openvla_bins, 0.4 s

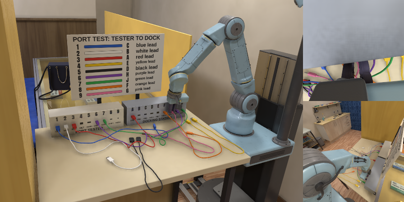R 99 49 1329, -13 84 53, 91 -11 39, 9. Base. Camera 599, 5 -93 -38

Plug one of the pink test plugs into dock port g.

128 128 127 128 128 128 0 128 128 128
